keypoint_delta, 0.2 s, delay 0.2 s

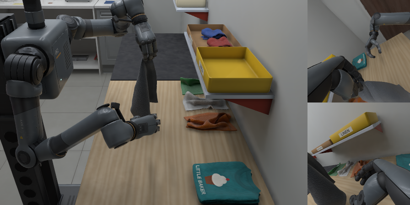R -36 592 867, -14 46 88, 99 0 15, 36, tips 17 20 124, 26 72 125, 6 73 125, -15 73 121. L -30 431 1083, 13 99 6, -39 -1 92, 0, tips 16 -44 122, 24 -55 124, 6 -54 124, -13 -50 121. Base. Camera 782, 0 51 86, 100 0 0

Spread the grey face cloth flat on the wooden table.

R504499507488499497496499502t500500500i500500500m500500500r500500500 L492496505508501490497501487t506470482i498521490m500510495r500499500 B500500500
